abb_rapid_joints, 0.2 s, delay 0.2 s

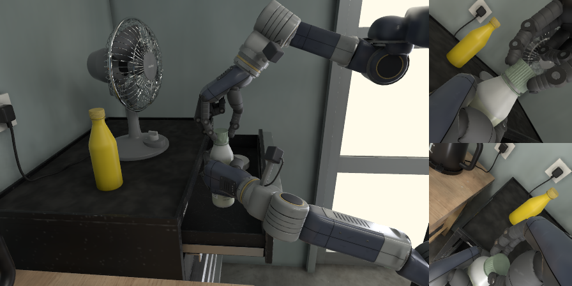R joints 3 109 -88 83 74 -83 73, 504 88 1127, 0 0 -100, 99 16 0, 23, tips 13 26 124, 25 60 125, 8 66 125, -10 40 60, -21 40 54. L joints 42 9 -43 100 86 -47 15, 507 32 1052, 8 -100 2, -99 -8 -8, 0, tips 18 -47 114, 21 -56 118, 5 -34 97, -11 -44 108, -38 -91 109. Torso joints 602. Camera 447 680 1351, 11 -92 -38, -99 -11 -3
T_ROB_R: MoveAbsJ [2.7,109.1,-88.1,82.5,73.6,-82.5,72.7], vmax, fine, tool0;
T_ROB_R: g_MoveTo 22.6;
T_ROB_R: Set_thumb [12.9,25.6,123.9];
T_ROB_R: Set_index [24.7,60.2,124.9];
T_ROB_R: Set_middle [7.5,66.1,125.1];
T_ROB_R: Set_ring [-9.7,39.9,59.6];
T_ROB_R: Set_little [-21.2,39.8,54.2];
T_ROB_L: MoveAbsJ [42.5,8.5,-43.1,99.9,86.1,-47.1,15.0], vmax, fine, tool0;
T_ROB_L: g_MoveTo 0.0;
T_ROB_L: Set_thumb [18.3,-46.9,113.5];
T_ROB_L: Set_index [21.5,-55.7,117.7];
T_ROB_L: Set_middle [5.3,-34.5,96.7];
T_ROB_L: Set_ring [-10.8,-44.2,108.3];
T_ROB_L: Set_little [-37.9,-91.2,108.6];
Set_torso [601.6];

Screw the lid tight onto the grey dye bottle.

T_ROB_R: MoveAbsJ [0.6,109.5,-89.1,81.1,73.0,-86.3,78.7], vmax, fine, tool0;
T_ROB_R: g_MoveTo 7.1;
T_ROB_R: Set_thumb [19.1,56.7,112.6];
T_ROB_R: Set_index [21.5,45.7,119.5];
T_ROB_R: Set_middle [5.9,49.5,117.8];
T_ROB_R: Set_ring [-9.8,40.5,57.9];
T_ROB_R: Set_little [-21.3,41.0,51.2];
T_ROB_L: MoveAbsJ [42.5,8.5,-43.1,100.0,86.0,-47.1,15.1], vmax, fine, tool0;
T_ROB_L: Set_thumb [18.1,-68.8,99.9];
T_ROB_L: Set_index [20.8,-45.2,112.7];
T_ROB_L: Set_middle [5.3,-29.7,89.0];
T_ROB_L: Set_ring [-10.7,-44.1,108.2];
T_ROB_L: Set_little [-38.4,-92.3,108.6];
